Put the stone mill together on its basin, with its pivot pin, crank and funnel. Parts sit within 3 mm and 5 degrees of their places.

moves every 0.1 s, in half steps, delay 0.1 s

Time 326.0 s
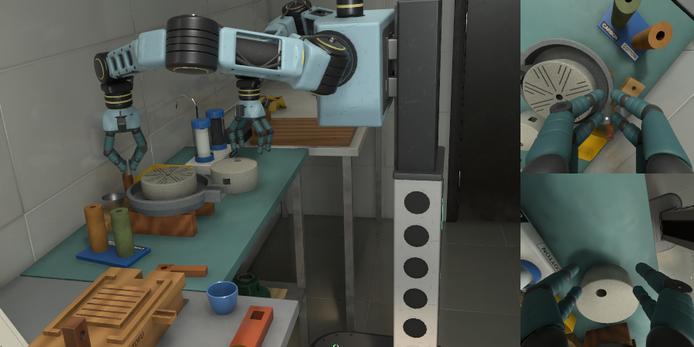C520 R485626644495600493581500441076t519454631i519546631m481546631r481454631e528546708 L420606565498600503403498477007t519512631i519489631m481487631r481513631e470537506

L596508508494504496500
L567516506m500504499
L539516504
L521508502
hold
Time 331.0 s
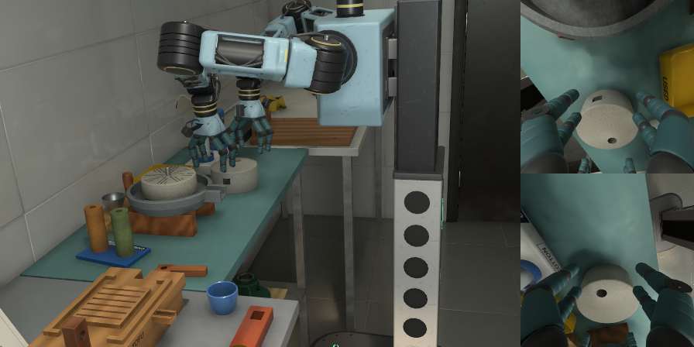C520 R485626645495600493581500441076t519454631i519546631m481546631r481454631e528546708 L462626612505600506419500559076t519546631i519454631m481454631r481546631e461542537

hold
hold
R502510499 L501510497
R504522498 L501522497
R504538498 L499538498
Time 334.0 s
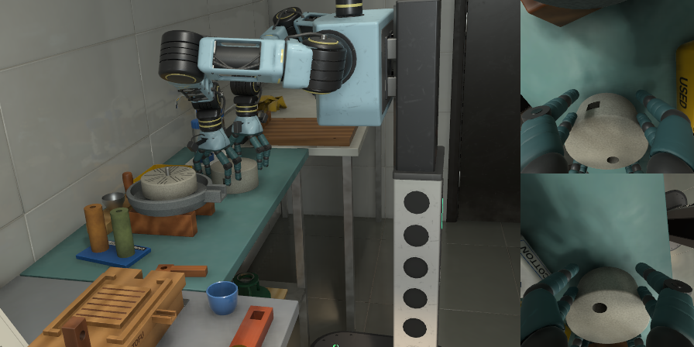C520 R483637642496600494581500441076t519454631i519546631m481551631r481449631e522551705 L463636615504600505419500559076t519546631i519454631m481449631r481551631e460547543

R493476485m500479500 L511478510m500523500r500479500
R493470485m500478500r500522500 L513472509m500524500r500478500
R492460482m500477500r500523499 L510460507m500525499r500477499
R489444476r500524499e493472490 L507444501m500526499r500476499
R479428464m500475499r500525499 L497428488r500475499
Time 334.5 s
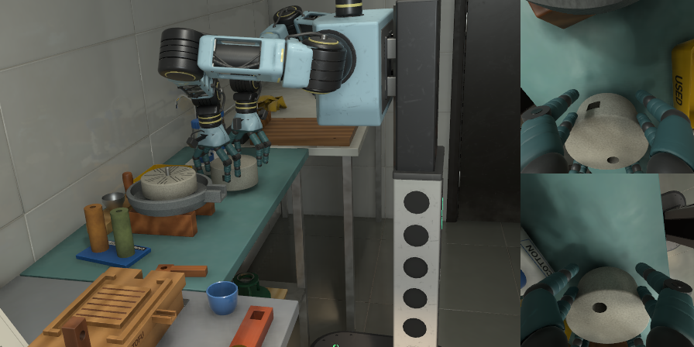C520 R483634641496600494581500441076t519454631i519546631m481551631r481449631e522550705 L463633615504600505419500559076t519546631i519454631m481449631r481551631e460546542

R469414446r500526499 L487414471m500527498r500474499
R459408431m500474499 L477410455m500528498r500473499
R455408422497500503500m500473498r500527498 L471410447m500529498r500472498
R451410417m500472498r500528498 L469412442504502498500m500530497r500471498
R449414413m500471498r500529498 L467414438
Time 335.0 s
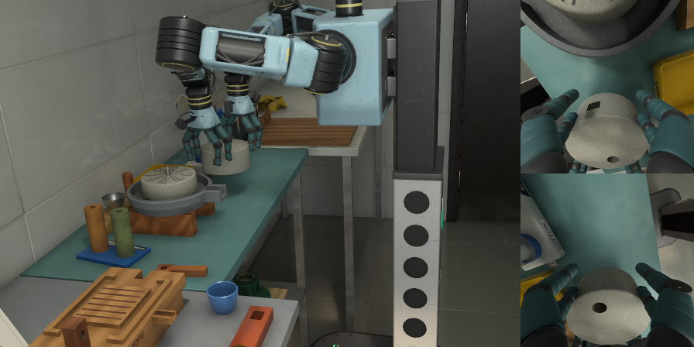C520 R478619633496600495581500441076t519454631i519546631m481551631r481449631e517543699 L458619606504600506419500559076t519546631i519454631m481449631r481551631e462539531

R448416412m500471497r500530497 L466418436m500531497r500470498
R447420410495500504500m500470497 L465422435504502498500m500532497r500468498
R446426408m500469497r500531497 L462428432m500532496r500468497
R445432404m500468497r500532496 L461434430m500533496r500467497e528490441
R443438401r500532496 L459442426m500534496r500466497e528494445
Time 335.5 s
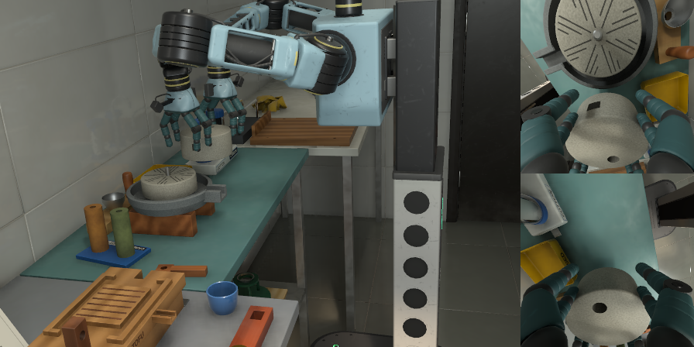C520 R468604617497600496580500440076t519454631i519546631m481551631r481450631e508537685 L448603590504600506419500559076t519546631i519454631m481450631r481551631e467536514

R441446397m500466496r500533496 L458450423r500465496e527500448
R441458395 L459460420m500535496r500464496e526506451
R441472395m500465496r500534496 L458474418502500499500m500536496r500463496
R443484401m500464495r500535495 L461484425m500537495r500462495
R449492413494498505500m500463495 L466494436r500461495
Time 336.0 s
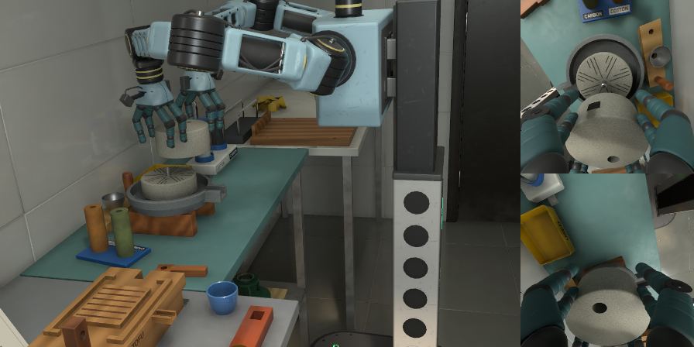C520 R456596598497600496580500441076t519454631i519546631m481551631r481450631e500536664 L436596571504600506419500559076t519546631i519454631m481450631r481551631e473536502

R461498430r500536495 L477500455m500538495
R472498449m500462495 L490500474r500460495
R482496466r500537495 L500498491m500539495
Rm500461495 Lm500539494r500459494
R496490486r500538495 L512490512m500540494
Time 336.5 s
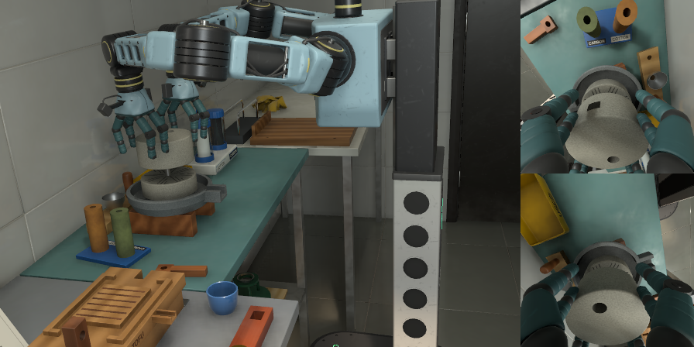C520 R448598585497600495581500441076t519454631i519546631m481551631r481450631e497540649 L428597558504600506419500559076t519546631i519454631m481450631r481551631e476539496

Lr500458494
Rm500460494r500539494 Lm500541494r500457494
hold
Rm500459494 Lr500456494
R499490489r500540494 L516492515m500542494
R500494491m500458494 L516496515r500456493
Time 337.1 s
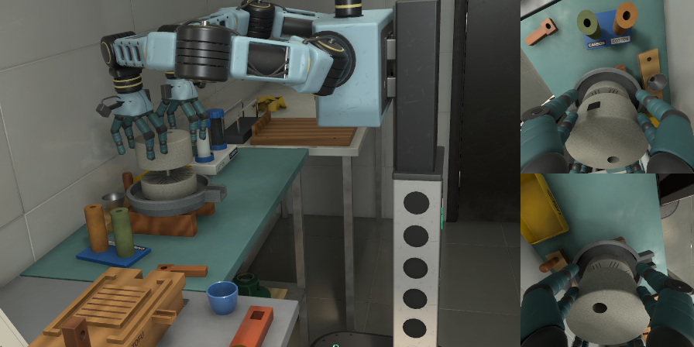C520 R448598585496600495581500441076t519454631i519546631m481550631r481450631e497540649 L428597558504600506419500559076t519546631i519454631m481450631r481551631e476540496

R500498491497500503500r500541494 L517502517505500497500m500543494r500455493
R500502491m500457494 L517504517m500544493
R500504491r500542494 L516506515r500454493
R499506489m500456493 L516506515504502498500
R499508489r500543493 L516508515m500545493
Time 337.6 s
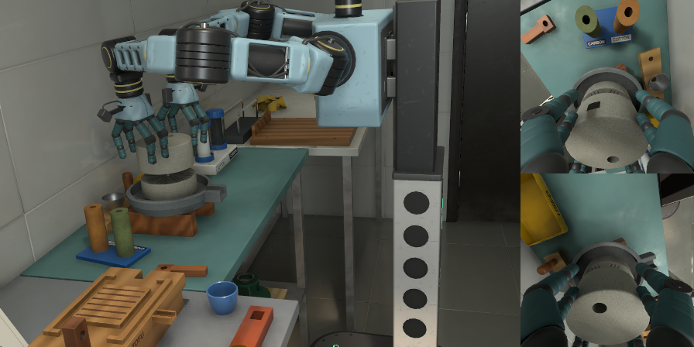C520 R448600585497600495581500441076t519454631i519546631m481550631r481450631e497541649 L428600558505600506419500558076t519546631i519454631m481450631r481550631e476541496

R498508490 L516510515
R498510490m500455493 L516512515m500546493
R498510490r500544493 L513514514
R499510489m500454493 L513512514
R499508489r500545493 L514510516
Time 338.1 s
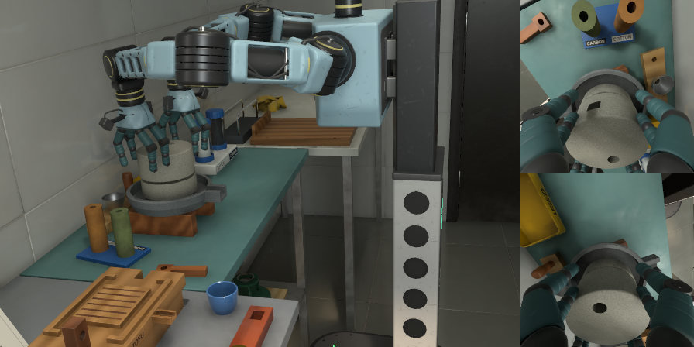C520 R448605585497600496581500441076t519454631i519546631m481550631r481450631e497543649 L428605558505600506419500558076t519546631i519454631m481450631r481551631e476542496

L516502515
L516500515
R498498490m500455492
hold
hold
R498498492t500487500i500513500m500466501r500535501 L510500508t500514500i500486500m500534501r500465501
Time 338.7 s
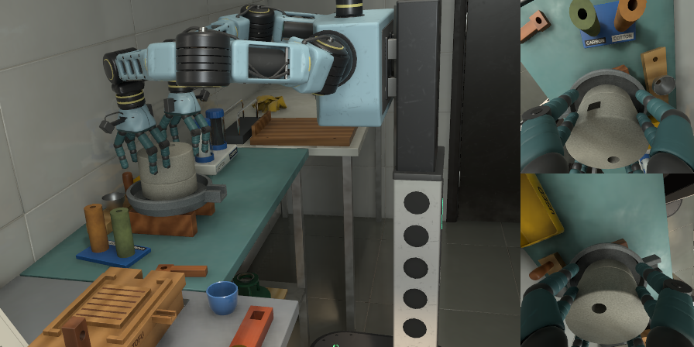C520 R448606585496600495581500441076t519454631i519546631m481549631r481450631e497543649 L428606558505600507419500558076t519546631i519454631m481451631r481551631e475543496

R502498495t500484500i500517500m500472504r500529504 L507500506t500516500i500483500m500528504r500470504
R504498498t500486500m500475505r500527505 L505500502t500514500m500526505r500472505
R504502500m500477504r500525504 L501504497t500506499m500523504r500474504
R503504503m500481503r500524504 L500506496m500520503r500476503
R504504505t500499500m500484502r500521503 L497506495m500517502r500479503
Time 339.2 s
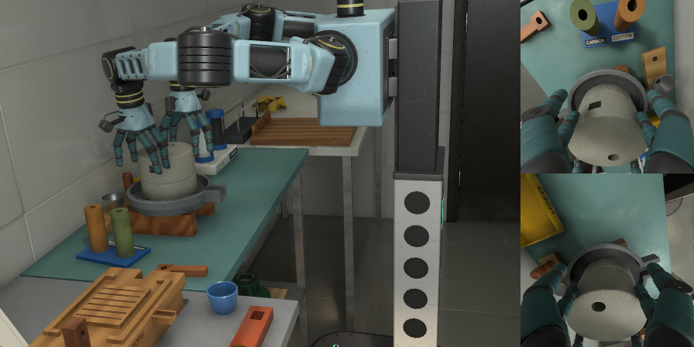C520 R449605585495600493581500441108t519438631i519562631m481548635r481448635e497543650 L428605558505600508419500559108t519562631i519438631m481451635r481551635e475543496

R504498505m500488502r500518503 L497498495m500513501r500483502
R506488504m500491501r500514501 L500488496m500509501r500487501
R506470504m500494501r500509501 L501470497m500504500r500493500e503486501
R509456505m500497500r500505500 L501456497m500499499r500498499
R509454505m500501499r500500499 L503454497m500494498r500504499
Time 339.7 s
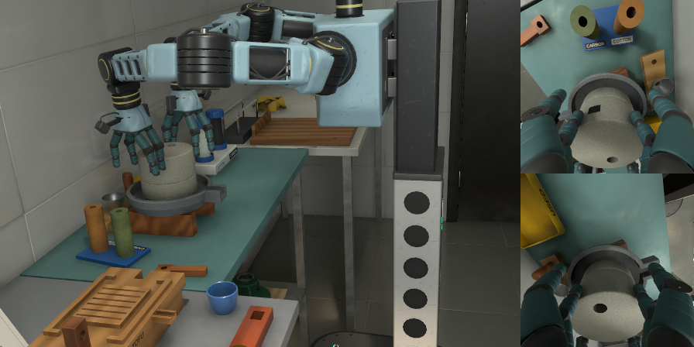C520 R449604586495600494581500441110t519437631i519563631m481547636r481455637e497542652 L427605556505600508419500559110t519563631i519437631m481456637r481543637e476543495

R507464506m500505498r500496498 L503464497m500490498r500508498
R504478505m500512496r500492497 L501480497m500485496r500512497
R502490504m500514496r500485496 L500490500m500486496r500515496
Rm500512496r500486496 L501496502m500489497r500513496
Rm500508498r500489497 Lr500510497
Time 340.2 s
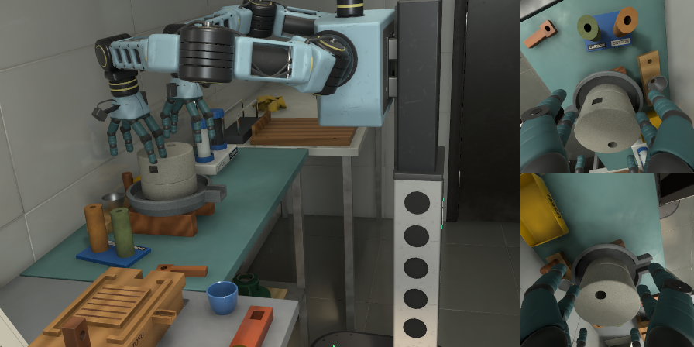C520 R450598587495600494581500441110t519437631i519563631m481555633r481448634e498539653 L427598555505600508419500559110t519563631i519437631m481443633r481553634e476540495

hold
hold
Lr500501500
hold
R503498503 L502500504
hold
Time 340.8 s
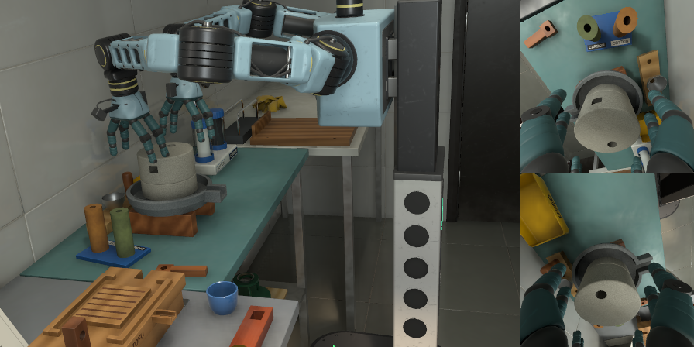C520 R450598587495600494581500441110t519437631i519563631m481563631r481438631e498539653 L427598555505600508419500559110t519563631i519437631m481437632r481563631e476540495

hold
hold
hold
R505488506r500499500 L506496504498508501500t500512495i500488495m500488494r500511495
R507476515 L509492509499520503500t500516492i500484492m500484491r500516492
R516458539 L516490519497540503500t500514493m500486492
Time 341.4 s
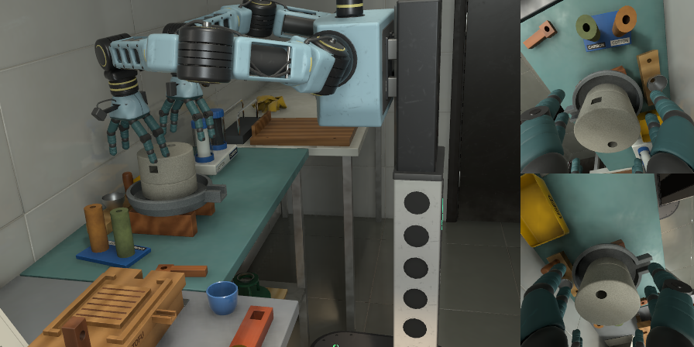C520 R450597587495600494581500441110t519437631i519563631m481563631r481437631e498539653 L427598556505600507421500561112t519569629i519432629m481432629r481567629e476540496

R523446564 L521490526497558503500
R533434595 L526494532497572503500
R541430618 L528496536497580503500
R545428631e553462614 L528498536498582505500e489490518
R547430635 L528498536498584505500
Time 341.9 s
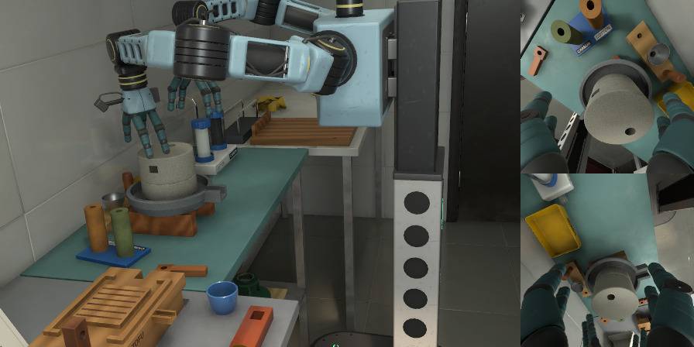C520 R455584604494600493581501441110t519437631i519563631m481563631r481437631e502533668 L431597562505600503457499590112t519579623i519421623m481421623r481579623e474540498

R544438623 L527502534499582507500
R539448608 L529504533501582506500
R529466581 L526506532501580506500
R521480554 L525508530500576504500
R513492529 L520508524501560502500
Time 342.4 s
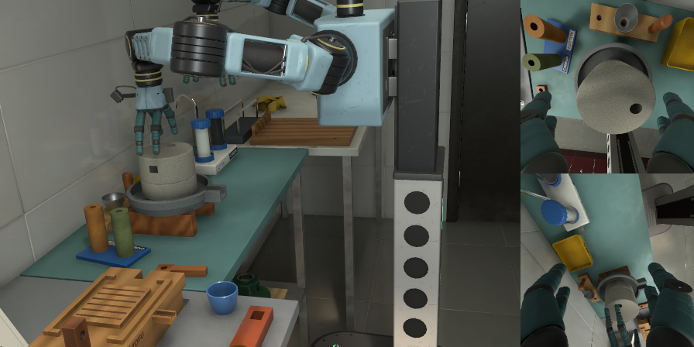C520 R463573628494600493581501441110t519437631i519563631m481563631r481437631e514528689 L436598569501600500517500598112t519579623i519421623m481421623r481579623e473539501

R508496512 L515510517501542502500
L509516509
L506524504
L504530500500502500500e497504503
L502532499t500494504i500506504m500504503r500494504
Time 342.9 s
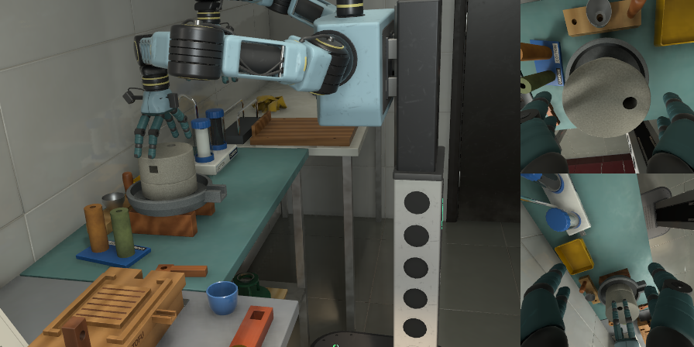C520 R464573630495600494581500441110t519437631i519563631m481563631r481437631e516528691 L438601572500600500541500591112t519579623i519421623m481421623r481579623e471540503

L502522499t500488507i500512507m500510507r500488507
Lt500488507i500512507m500510507r500488507
Lt500489505i500511505m500511506r500489505
Lt500497501i500506502m500506502r500495502
Lt500487504i500523507m500522507r500479506
Lt500476506i500540508m500539508r500462507
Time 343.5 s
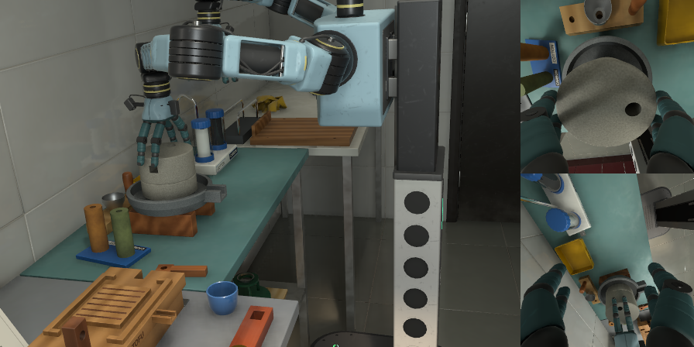C520 R464573630495600494581500441110t519437631i519563631m481563631r481437631e516528691 L438605572500600500541500591112t519570628i519428627m481428628r481571628e471541503

Lt500471506i500546507m500545507r500455506
hold
Lr500457506
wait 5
R500498500
hold
hold
R502500499
hold
hold
L502502499500486500500
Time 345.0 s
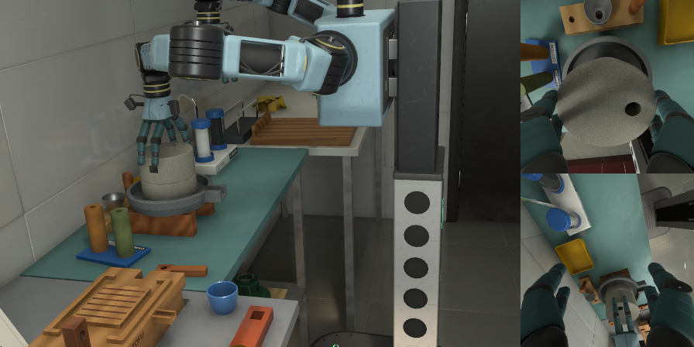C520 R464573630495600494581500441110t519437631i519563631m481563631r481437631e516528691 L438605572500600500541500591112t519568629i519429628m481429628r481569629e471540503

L502500499500472500500
L502500499500456500500
L502500499500442500500
L502500499501428502500
L502500499501418502500
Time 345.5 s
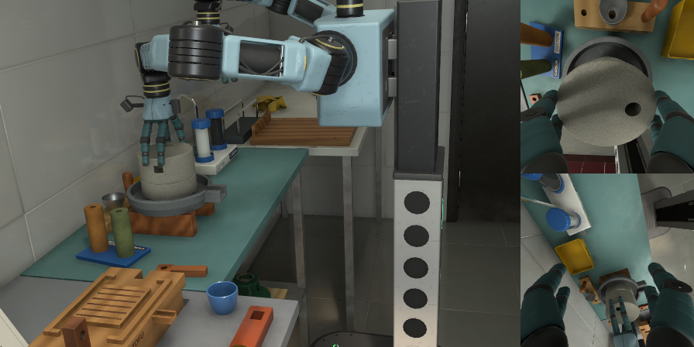C520 R463573630495600494581500441110t519437631i519563631m481563631r481437631e516528691 L438605572500600500518500598112t519568629i519429628m481429628r481569629e471540503

L503500501501412502500e501492502
L503500501500410500500t499473506i501546506r501458506
L503500501500410500500
L503500501500410500500
L503500501501412502500
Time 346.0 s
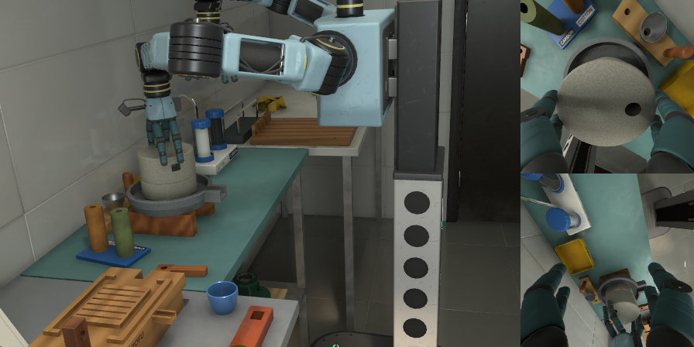C520 R464573630495600494581500441110t519437631i519563631m481563631r481437631e516528691 L438605572500600500458500591112t518568629i519430628m481429628r481569629e471539503

L502500499500412500500e500492504
L500500500500412500500
L501500502500410500500
L503500501501410502500
L503500501501410502500
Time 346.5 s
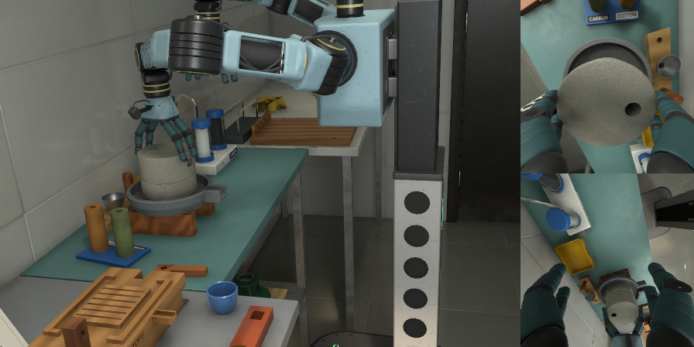C520 R464573630495600494581500441110t519437631i519563631m481563631r481437631e516528691 L438605572500600500412500548112t518568629i519430628m481429628r481569629e471538503

L503500501500410500500
L501500502500412500500t500472506m501543507e499490507
L501500502498412501500
L501500502498412501500
L503500501500410500500
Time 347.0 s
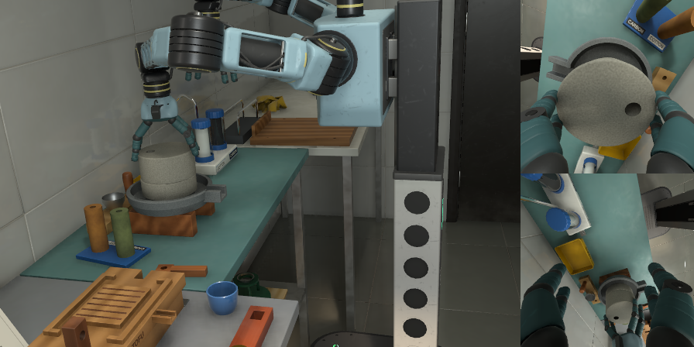C520 R464573630495600494581500441110t519437631i519563631m481563631r481437631e516528691 L438605572500600500401500487112t518568629i519430628m481429628r481569629e471537504

L502500499500410500500
L502500499500410500500
L502500499498412501500
L503500501498414501500e499490507
L501500502500418500500
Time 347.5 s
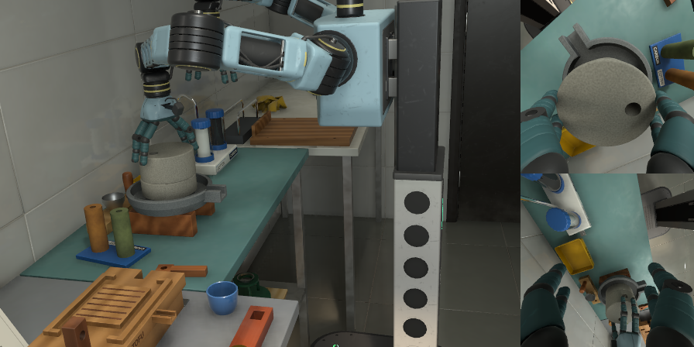C520 R464573630495600494581500441110t519437631i519563631m481563631r481437631e516528691 L438605572500600500428500431112t519568629i519429628m481429628r481568629e472536504

L500500500500432500500
L500500500500450500500
L502500499498470501500
hold
hold
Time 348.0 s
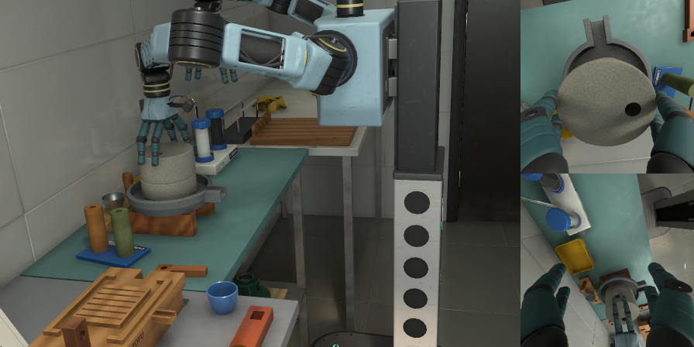C520 R464573630495600494581500441110t519437631i519563631m481563631r481437631e516528691 L438605572500600500459500409112t519568629i519429628m481429628r481569629e472535505

hold
hold
L500500500500506500500
L500500500500510500500
L499500498498502501500
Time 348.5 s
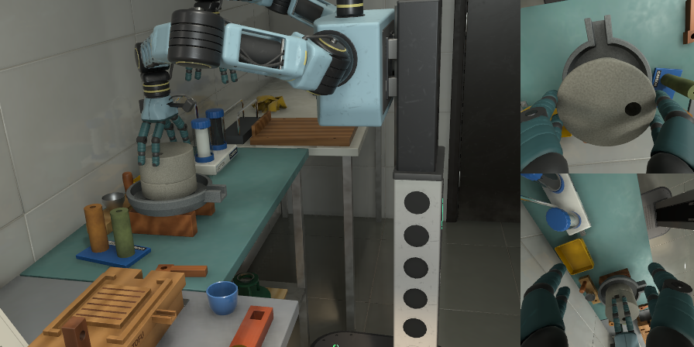C520 R464573630495600494581500441110t519437631i519563631m481563631r481437631e516528691 L438605572500600500459500409112t519568629i519429628m481429628r481569629e472535504

L499500498498492501500
L502500499500488500500
hold
hold
L502500499
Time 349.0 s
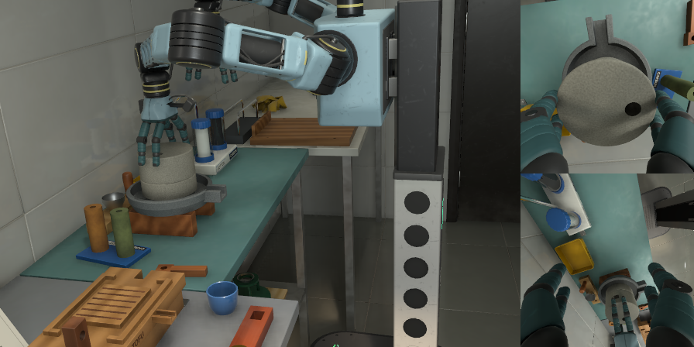C520 R464573630495600494581500441110t519437631i519563631m481563631r481437631e516528691 L438605572500600500462500407112t519568629i519429628m481429628r481569629e472535504

Li501547506m501542506r501459506
hold
Lt499486504i500523506m500521506r500480505
Lt500499500i500499500m500499500r500499500
Lt500502500i500498499m500498499r500502500
Lt500504500i500496498m500496498r500504499
Lt500510495i500493495m500493495r500509495
Lt500508495i500491494m500492494r500507496
Lt500503497i500495496m500496497r500503498
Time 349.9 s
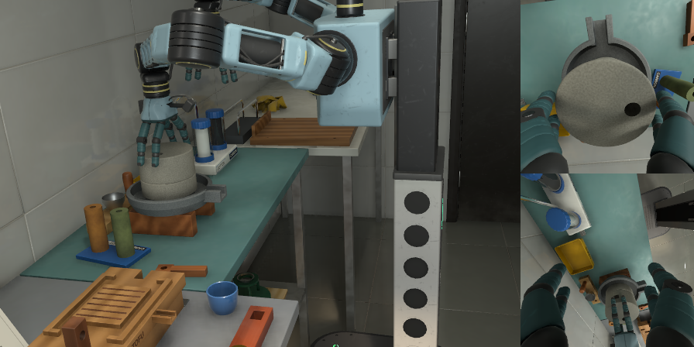C520 R464573630495600494581500441110t519437631i519563631m481563631r481437631e516528691 L438605572500600500462500407112t519574627i519424625m481424625r481573627e472535504

Lt500498501i500501501m500502502
L503492501i500506504m500505504r500498501
L503484501
L502472499
L503462497
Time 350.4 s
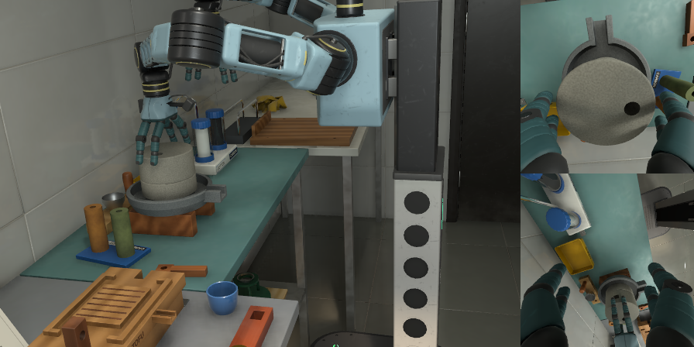C520 R463573630495600494581500441110t519437631i519563631m481563631r481437631e516528691 L438604572500600500462500407112t519576626i519423625m481424625r481576625e472535504

L506458484t500488506i500511506m500513506r500488506
L510462465501502502500t500487505i500512505m500514505e523492469
L516470435500504504500t500488504i500511504m500513504r500488504
L521478407501506506500t500489501i500509502m500510502r500490502
L526486384503504505500t500487500i500515501m500513500r500486500
